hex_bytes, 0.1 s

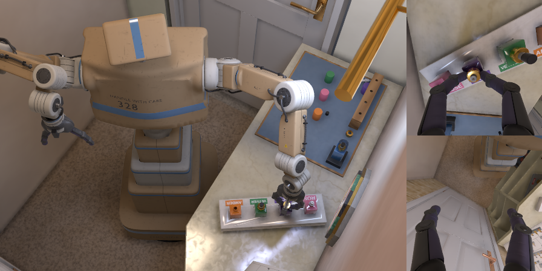R -457 1361 713, 0 100 0, 100 0 -2, 126, tips 0 -74 146, 0 74 147. L 259 1635 600, 0 100 0, -93 0 36, 21, tips 0 18 146, 0 -19 146. Base. Camera 2571, -2 88 47, 100 2 0

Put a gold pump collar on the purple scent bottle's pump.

8008008008008008000008008008008008008007FB8008007FC7FE7CFF3780080E80D8007D081F800800800
